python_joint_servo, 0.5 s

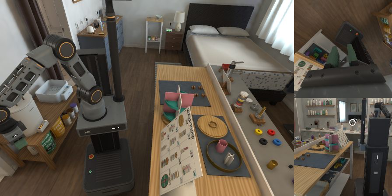R joints 46 10 111 0 59 1, 335 -285 297, 0 0 -100, -73 -68 0, 26. Torso joints 579. Base. Camera 841 152 900, -75 19 -64, 22 98 3
arm.servo_j([0.801, 0.167, 1.942, -0.002, 1.032, 0.023])
arm.gripper.move(0.026)
torso.move(0.579)
base.move(0.000, 0.000, 0.000)

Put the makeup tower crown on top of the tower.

arm.servo_j([0.798, 0.165, 1.944, -0.003, 1.031, 0.026])
base.move(0.051, 0.007, 0.279)
